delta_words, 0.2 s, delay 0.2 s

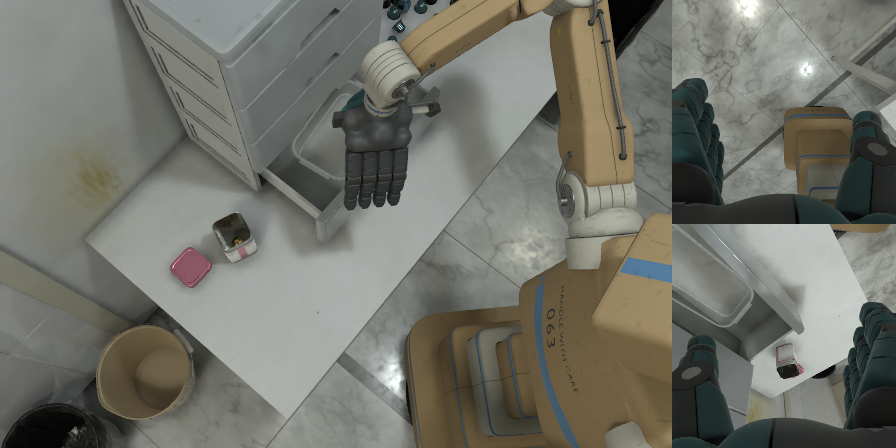R 54 1144 524, -12 99 -9, 17 -7 -98, 156, tips 0 -96 181, 43 93 184, 14 93 184, -14 93 184, -43 93 184. L -136 1350 -159, 0 100 0, -9 0 100, 156, tips 0 97 180, 43 -93 183, 14 -93 183, -14 -93 183, -43 -93 183. Camera 1477, 0 95 32, 100 0 0

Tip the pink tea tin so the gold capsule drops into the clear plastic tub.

R left 37 down 27 near 13 tipnear 4 ccw 3 tipleft 8t500500500i500500500m500500500r500500500l500500500 L right 0 tipaway 0
